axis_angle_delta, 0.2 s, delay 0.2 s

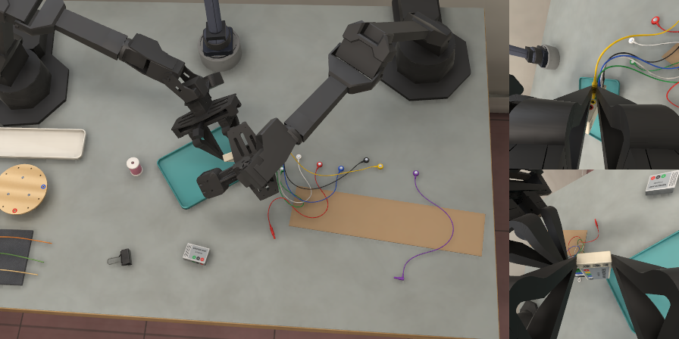R 333 35 139, 49 45 -75, 5 -87 -49, 39. L 337 85 140, -63 -6 -77, 71 36 -61, 4. Camera 1062 192 1541, -44 -7 -90, 2 100 -9

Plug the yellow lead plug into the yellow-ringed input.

right position: 0.0 0.0 0.0; rotation: 0.83 0.27 -0.48 0.2; gripper: 3.5
left position: -0.1 -0.7 -0.4; rotation: -0.58 -0.72 0.37 0.1; gripper: 0.0
